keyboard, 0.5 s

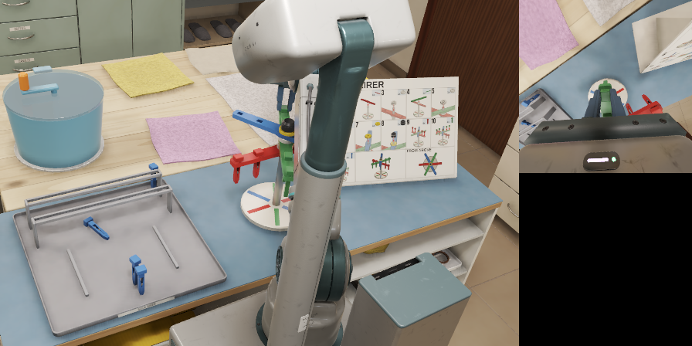R 155 840 1411, 0 100 0, 100 0 2, 17. Base. Camera 1901, 6 60 80, 99 -10 0

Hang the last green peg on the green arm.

> z10
